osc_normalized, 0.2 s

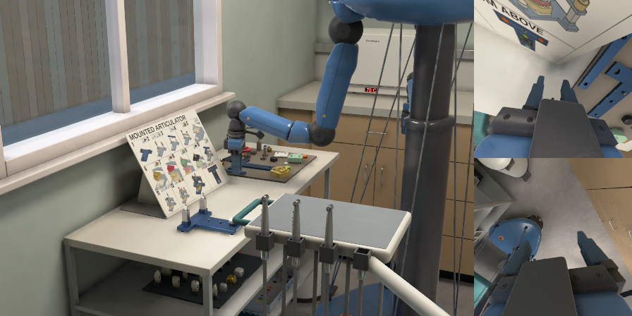R 319 -456 883, 0 0 -100, 0 -100 0, 94. L 389 444 854, 0 0 -100, 70 -72 0, 36. Base. Camera -1419 1698 1563, 79 -55 -29, -57 -82 -1

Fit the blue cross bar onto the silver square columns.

[0.000, 0.000, 0.000, 0.000, 0.000, 0.000, -1.00, 0.206, -0.152, -0.025, 0.000, -0.007, -0.200, 0.24, 0.000, 0.000, 0.000]
